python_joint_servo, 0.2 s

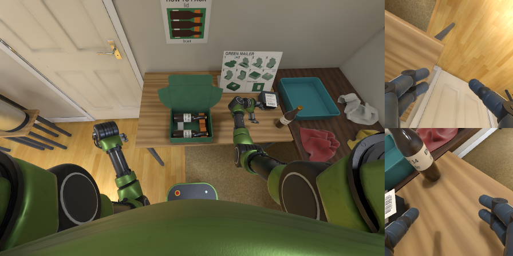R joints 6 20 60 -70 -60 -140, 580 -453 108, -24 -70 -67, -82 51 -24, 88, tips 0 -53 145, 12 52 147, -12 52 147. L joints 23 -10 122 -33 -96 -92, 399 418 156, 29 -3 -96, -39 91 -15, 58, tips 0 38 146, 12 -37 147, -12 -37 147. Torso joints 725. Base. Camera 96 26 912, 45 -3 -89, -4 -100 2
right.servo_j([0.113, 0.355, 1.050, -1.223, -1.054, -2.438])
right.gripper.move(0.088)
right.move_thumb(0.000, -0.053, 0.145)
right.move_index(0.012, 0.052, 0.147)
right.move_middle(-0.012, 0.052, 0.147)
left.servo_j([0.405, -0.178, 2.131, -0.572, -1.683, -1.607])
left.gripper.move(0.058)
left.move_thumb(0.000, 0.038, 0.146)
left.move_index(0.012, -0.037, 0.147)
left.move_middle(-0.012, -0.037, 0.147)
torso.move(0.725)
base.move(0.000, 0.000, 0.000)

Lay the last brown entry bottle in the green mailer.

right.servo_j([0.191, 0.295, 1.013, -1.439, -0.826, -2.519])
right.gripper.move(0.089)
right.move_thumb(0.000, -0.054, 0.145)
left.move_thumb(0.000, 0.039, 0.145)
